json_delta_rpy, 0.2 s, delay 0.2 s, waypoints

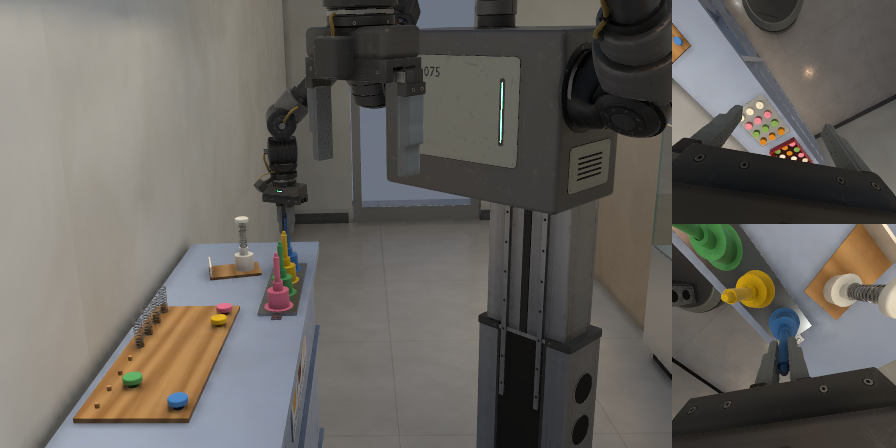R -40 -717 120, 0 0 -100, 37 -93 0, 13. L 576 236 524, 0 0 -100, 0 100 0, 110. Base. Camera 1051 741 657, -63 -73 -28, -75 66 -3

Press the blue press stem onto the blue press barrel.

{"right": {"position": {"x": 0.2, "y": -0.5, "z": -3.6}, "rotation": {"roll": -0.1, "pitch": 0.1, "yaw": 0.0}, "grip": 0.06}, "left": {"position": {"x": 0.4, "y": 0.6, "z": 0.0}}, "base": {"forward": -0.3, "left": 0.0, "turn_left": 0.0}}
